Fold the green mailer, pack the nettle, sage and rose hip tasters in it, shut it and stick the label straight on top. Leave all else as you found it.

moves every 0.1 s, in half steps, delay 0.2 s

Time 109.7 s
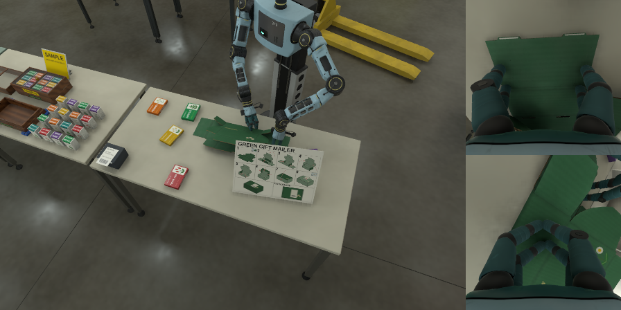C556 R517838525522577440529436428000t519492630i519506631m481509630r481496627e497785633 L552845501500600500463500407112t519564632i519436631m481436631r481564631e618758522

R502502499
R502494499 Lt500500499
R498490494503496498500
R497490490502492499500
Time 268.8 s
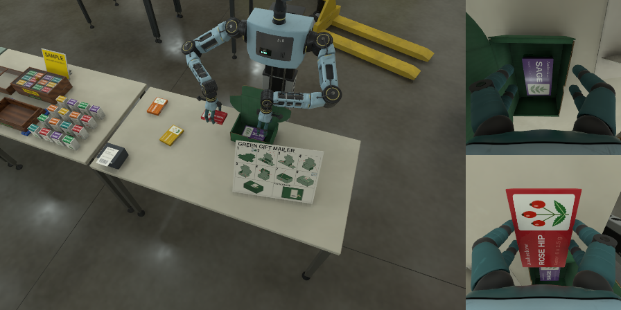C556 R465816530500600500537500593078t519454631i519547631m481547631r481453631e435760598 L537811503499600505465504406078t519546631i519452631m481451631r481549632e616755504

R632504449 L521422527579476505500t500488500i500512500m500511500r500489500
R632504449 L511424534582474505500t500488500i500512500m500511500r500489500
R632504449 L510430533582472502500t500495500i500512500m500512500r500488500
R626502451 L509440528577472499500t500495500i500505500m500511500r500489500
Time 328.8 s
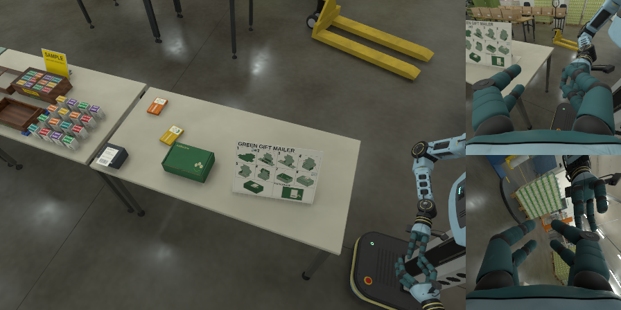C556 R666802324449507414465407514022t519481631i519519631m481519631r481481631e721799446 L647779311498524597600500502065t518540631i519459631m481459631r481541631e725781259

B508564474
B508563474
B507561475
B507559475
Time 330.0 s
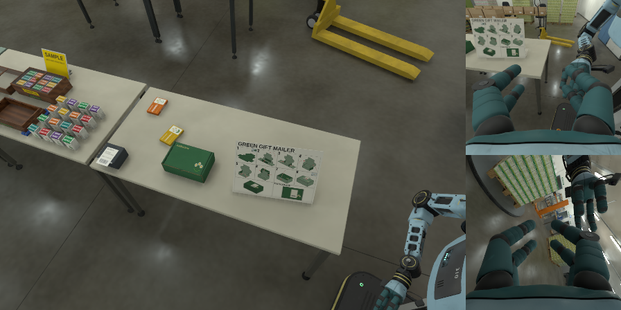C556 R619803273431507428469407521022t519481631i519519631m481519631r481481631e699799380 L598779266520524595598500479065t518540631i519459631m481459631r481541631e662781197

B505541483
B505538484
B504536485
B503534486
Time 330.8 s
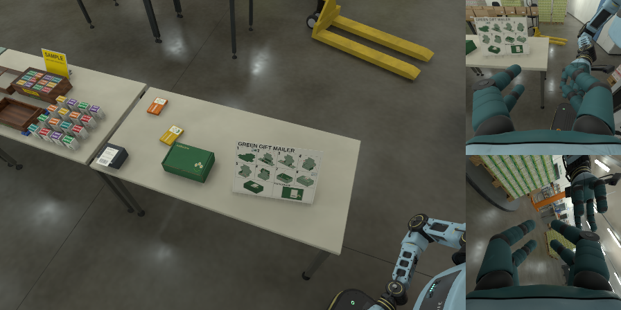C556 R596802255425507435471407524022t519481631i519519631m481519631r481481631e685799353 L574779250529524593595500470065t518540631i519459631m481459631r481541631e630781175

B502519492
B501516493
B501513495
B501510496
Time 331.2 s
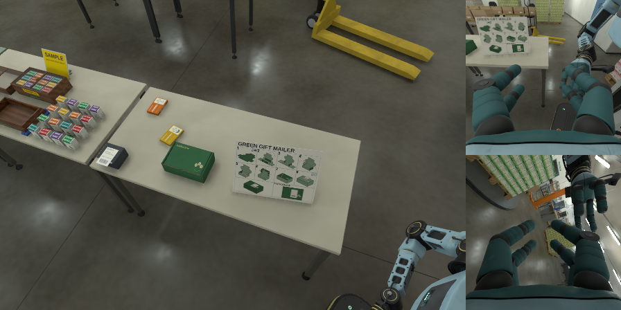C556 R589803251423507437472407525022t519481631i519519631m481519631r481481631e681799346 L566779246532524592595500467065t518540631i519459631m481459631r481541631e620781169

B501507497
hold
B501502499
B502503498
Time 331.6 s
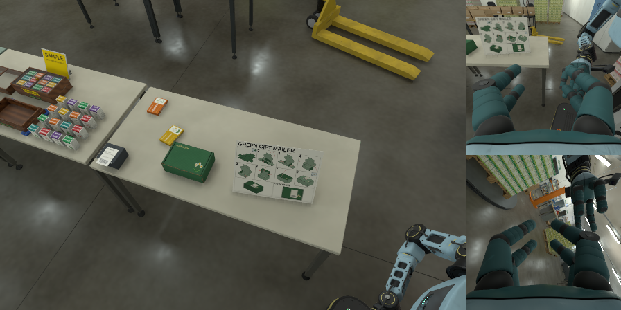C556 R586802249422507437472407525022t519481631i519519631m481519631r481481631e679799342 L564779244533524591594500466065t518540631i519459631m481459631r481541631e615781166

B504506497
B507509495
B510513492
B512517490
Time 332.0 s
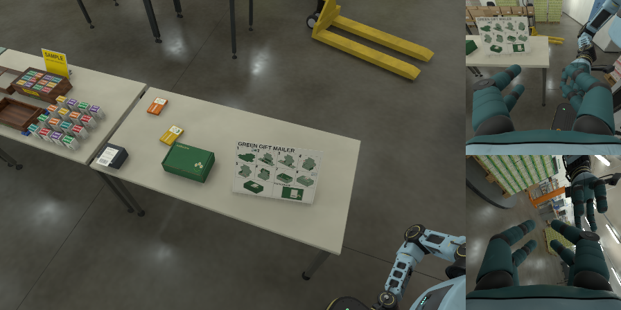C556 R584802249422506438472407525022t519481631i519519631m481519631r481481631e677799341 L562779244533524591594500466065t518540631i519459631m481459631r481541631e613781166

B514520488
B517522486
B520525484
B522529482
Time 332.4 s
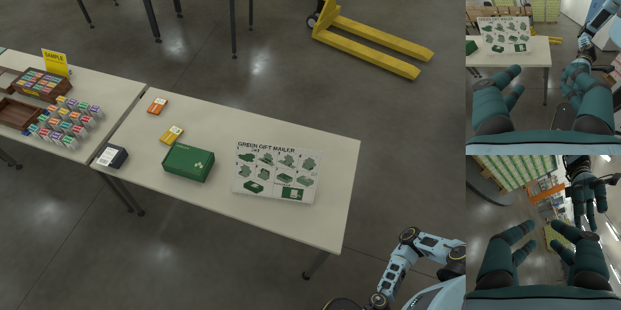C556 R575802249420506441473407526022t519481631i519519631m481519631r481481631e671799339 L552779246536524590593500463065t518540631i519459631m481459631r481541631e602781165

B524532480
B526535479
B528537477
B530540475
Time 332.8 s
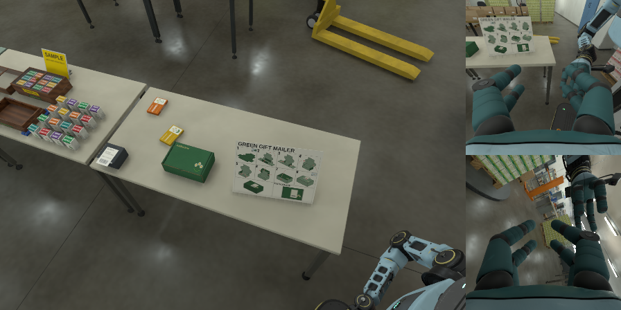C556 R559802251417506445475407528022t519481631i519519631m481519631r481481631e661799335 L536779249541524588591500457065t518540631i519459631m481459631r481541631e582781166

B532542474
B534545473
B536547471
B538549470
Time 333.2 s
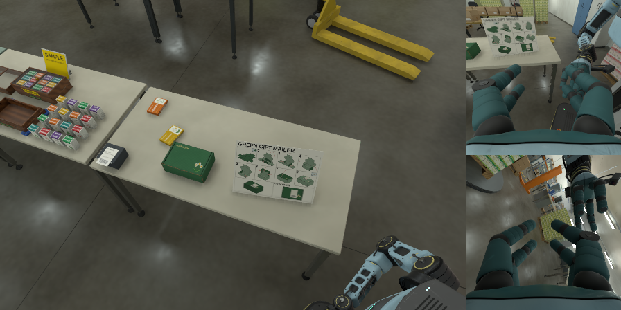C556 R537802254413506452477407530022t519481631i519519631m481519631r481481631e646799331 L514779254548524584587500451065t518540631i519459631m481459631r481541631e555781167

B539550469
B540552468
B541554466
B543555466
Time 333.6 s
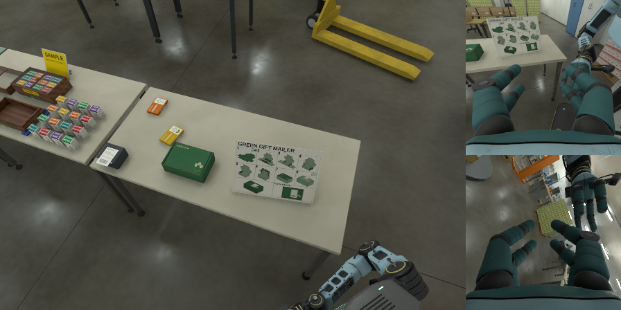C556 R507802262408507461480407532022t519481631i519519631m481519631r481481631e621799326 L484779264557524579581500442065t518540631i519459631m481459631r481541631e512781174

B544556465
B544557464
B545558464
B545558464
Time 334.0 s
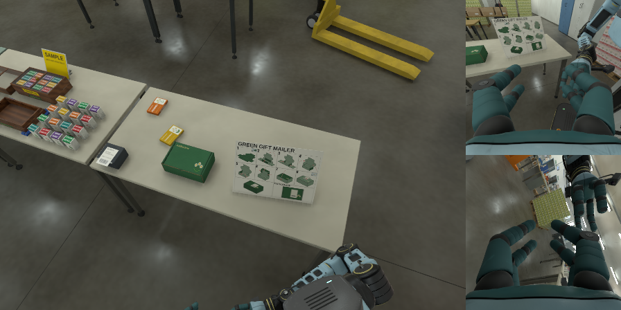C556 R482802271405507470483407534022t519481631i519519631m481519631r481481631e604799324 L459779275564524573575500434065t518540631i519459631m481459631r481541631e484781182

B546559463
B546559463
B546559463
B546559463
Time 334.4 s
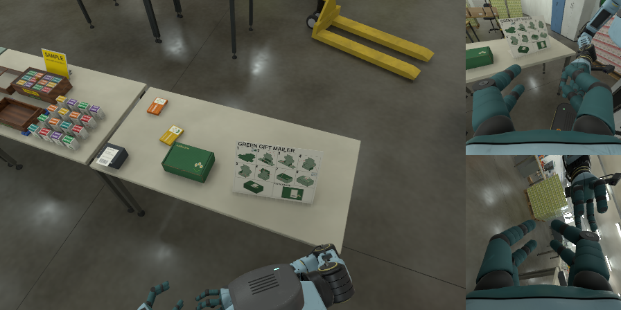C556 R453802285402507481487407535022t519481631i519519631m481519631r481481631e581799324 L431779292572524566568500426065t518540631i519459631m481459631r481541631e445781196

B546559463
B546559464
B545558464
B544557465
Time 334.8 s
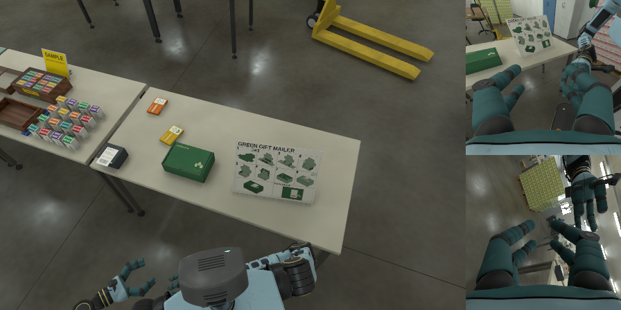C556 R422802305400507493492407537022t519481631i519519631m481519631r481481631e551799328 L401779314579524556558500418065t518540631i519459631m481459631r481541631e398781221

B543556466
B542555466
B541553467
B540551468
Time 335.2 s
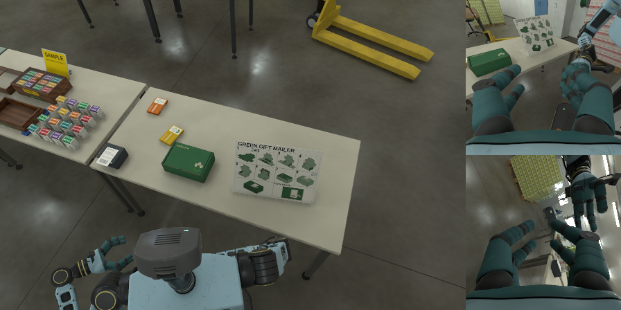C556 R401802322400507503495407537022t519481631i519519631m481519631r481481631e535799332 L381779333584524548550500413065t518540631i519459631m481459631r481541631e374781238

B539550469
B537548470
B535546471
B533544473
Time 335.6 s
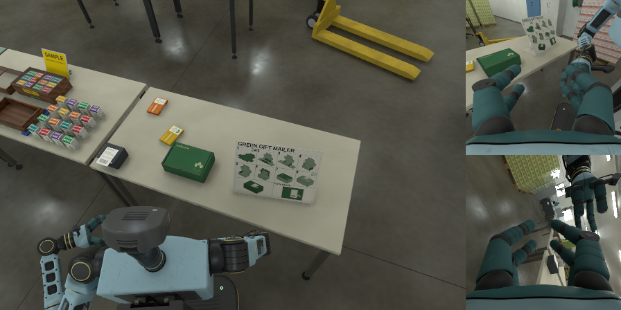C556 R381802342401507513499407538022t519481631i519519631m481519631r481481631e515798339 L362779355588524540541500409065t518540631i519459631m481459631r481541631e345781261

B532542475
B530539476
B527536477
B525533479
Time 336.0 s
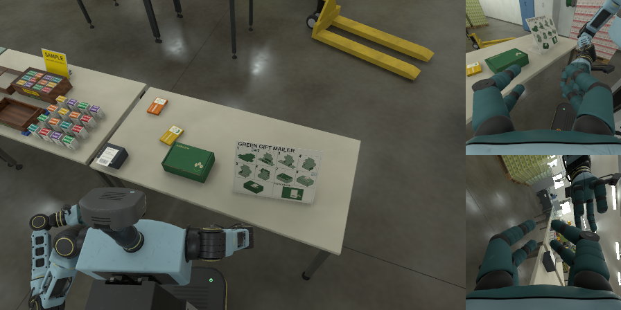C556 R366802360402507521502407538022t519481631i519519631m481519631r481481631e498798347 L348779375591524533534500406065t518540631i519459631m481459631r481541631e323781283

B523531481
B521528483
B519525485
B516522487
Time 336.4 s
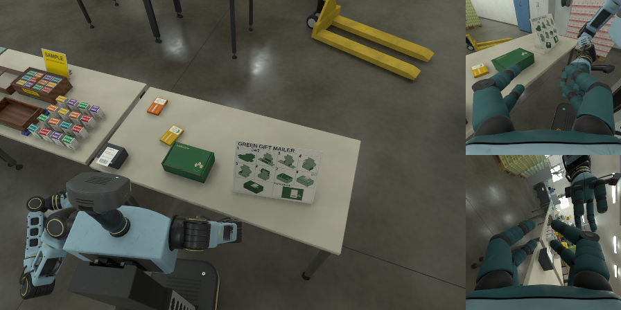C556 R356802375404507527504407537022t519481631i519519631m481519631r481481631e487798353 L339779390593524527528500404065t518540631i519459631m481459631r481541631e307781301

B514519489
B511515491
B509511492
B506508494
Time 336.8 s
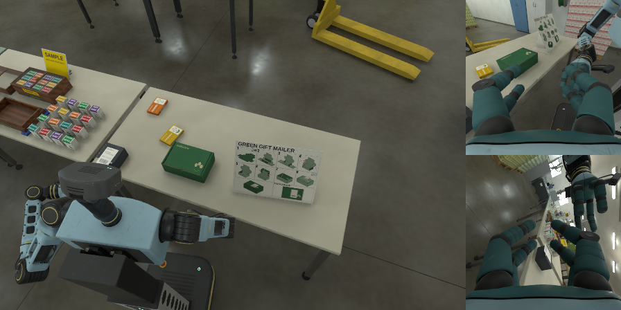C556 R350803384405507530505407537022t519481631i519519631m481519631r481481631e479798358 L333779400594524523524500403065t518540631i519459631m481459631r481541631e297781313

B504505497
hold
hold
hold
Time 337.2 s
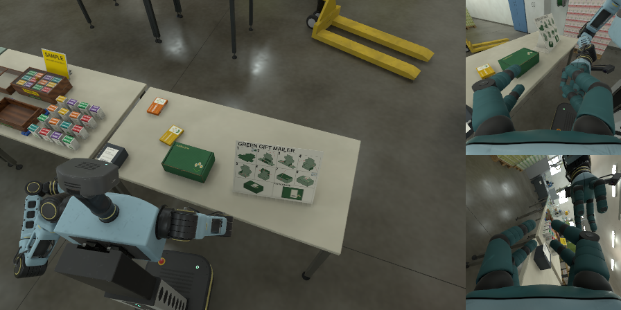C556 R348803388405507532506407537022t519481631i519519631m481519631r481481631e476798360 L332779404595524522523500403065t518540631i519459631m481459631r481541631e294781318

B501501499
B505506496
B512515491
B520524486
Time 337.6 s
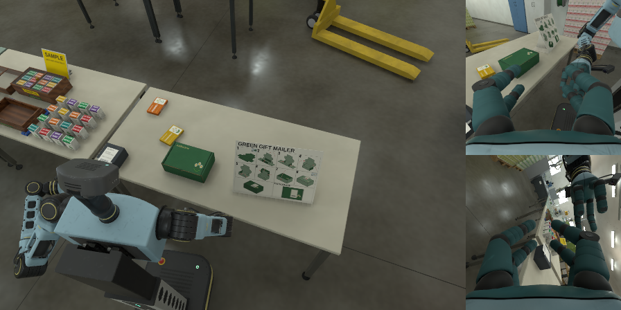C556 R348802387405506532506407537022t519481631i519519631m481519631r481481631e476799360 L332779404595524522522500403065t518540631i519459631m481459631r481541631e294781318

B528533480
B534540476
B538544473
B540547471
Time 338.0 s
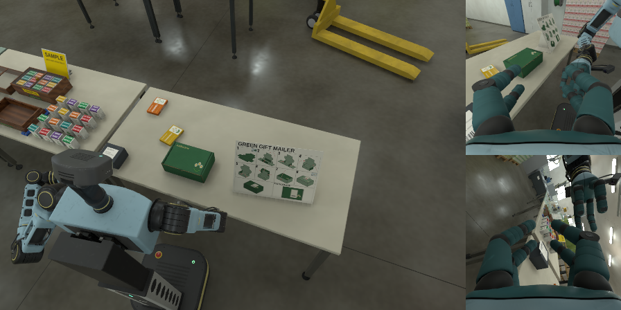C556 R341802401407506537508407537022t519481631i519519631m481519631r481481631e469799366 L326779418596524517518500402065t518540631i519459631m481459631r481541631e285781332

B541548470
B540546471
B536542474
B531537478
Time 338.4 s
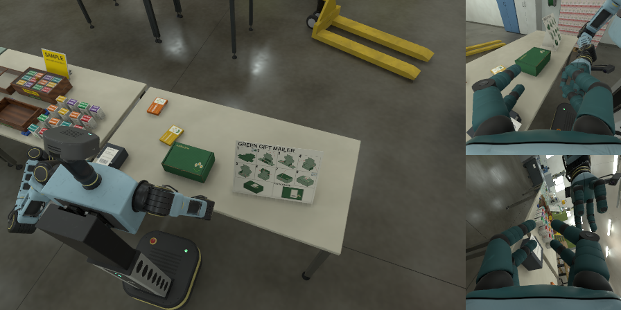C556 R329803429411507545511407536022t519481631i519519631m481519631r481481631e451799383 L315779448597524508508500400065t518540631i519459631m481459631r481541631e265781369

B525529482
B518521487
B509511493
hold
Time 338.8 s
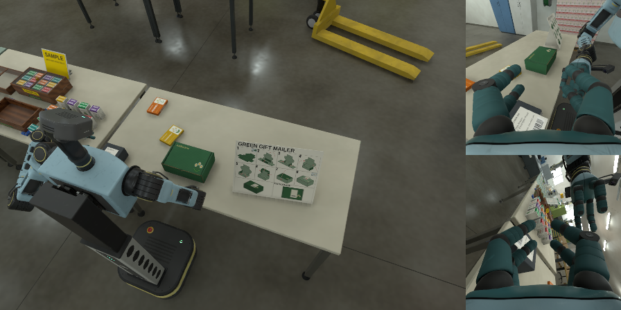C556 R323803445414507550513407535022t519481631i519519631m481519631r481481631e444798391 L311780465597524502502500400065t518540631i519459631m481459631r481541631e257781386

hold
hold
hold
hold
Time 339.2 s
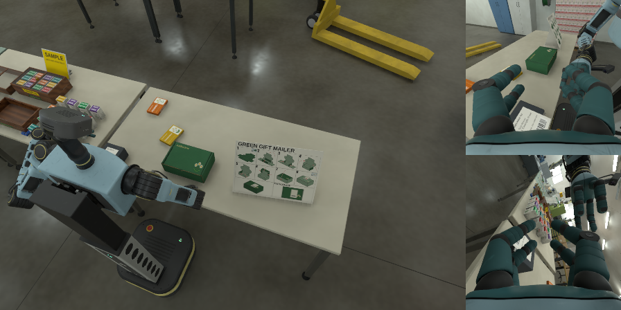C556 R324802446414506551514407535022t519481631i519519631m481519631r481481631e443799392 L311779465597524502502500400065t518540631i519459631m481459631r481541631e256781390

hold
hold
hold
R497526502510500497500
